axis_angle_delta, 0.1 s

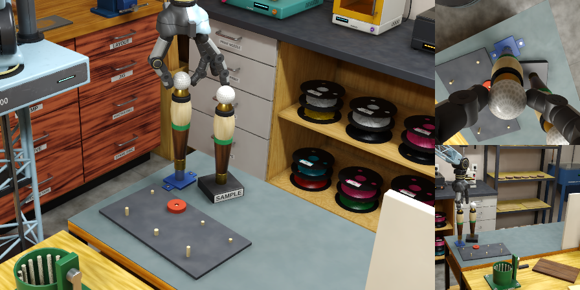R 594 149 1160, 0 0 -100, 47 88 0, 37, tips 0 -32 176, 30 96 176, 0 28 178, -30 94 176. Base. Camera 1508 -875 1760, -54 69 -49, 77 63 4

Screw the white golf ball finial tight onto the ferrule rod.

position: 0.0 0.0 0.1; rotation: -0.62 0.13 0.77 0.1; gripper: 3.9; thumb: 0.0 -0.1 0.0; index: 0.0 0.0 0.0; middle: 0.0 0.1 0.0; ring: 0.0 0.0 0.0
base: 0.0 0.0 0.0
